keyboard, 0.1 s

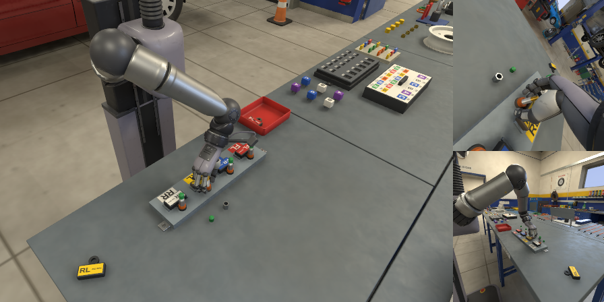R -22 635 558, 0 100 0, -55 0 -84, 30, tips 12 18 104, 20 60 105, 5 61 105, -8 34 55. Base. Camera 1524, 3 68 74, 100 -4 0

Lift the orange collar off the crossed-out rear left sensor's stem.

> x1 thumb 0 2 0 index 0 -2 0 middle 0 -2 0
